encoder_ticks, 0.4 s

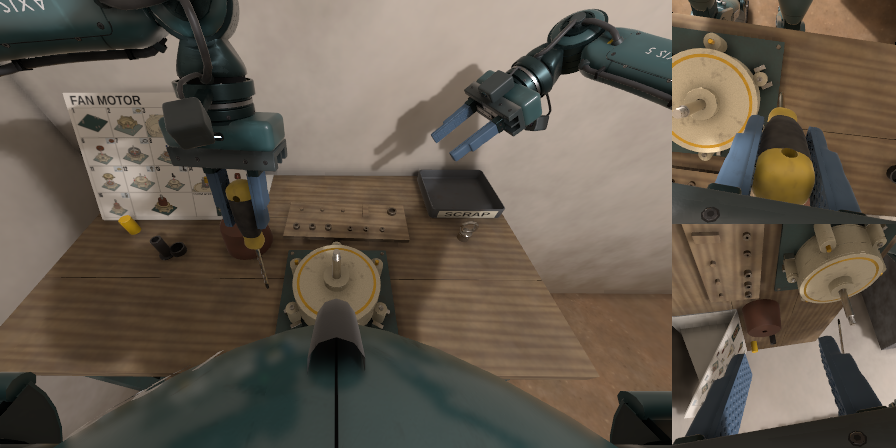R joints 100 49 -97 73 -35 86 98, 506 -199 254, -20 72 -66, -97 -26 1, 52. L joints 114 37 -94 114 -55 95 -108, 325 114 259, -23 1 -97, 10 99 -1, 31. Torso joints 385. Base. Head 0 49. Camera 108 0 491, 66 0 -75, 0 -100 0
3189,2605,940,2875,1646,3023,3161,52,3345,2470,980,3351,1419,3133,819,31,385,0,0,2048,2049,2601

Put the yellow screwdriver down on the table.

3183,2554,935,2982,1635,2891,3248,52,3314,2535,914,3241,1480,3049,1091,0,386,0,0,2048,2049,2601
